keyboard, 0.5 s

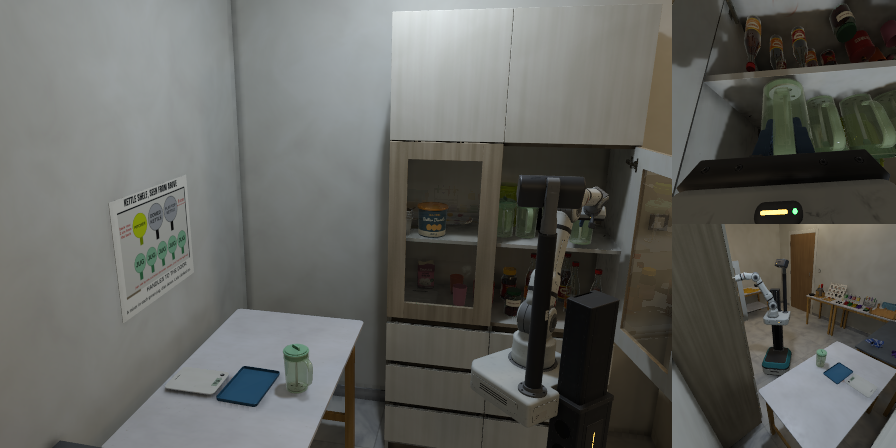R 1082 659 2333, 17 69 70, -97 1 23, 24. Base. Camera 1255, 0 27 96, 100 1 0

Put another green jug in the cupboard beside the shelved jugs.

> d14 f1 w88 i1 x22
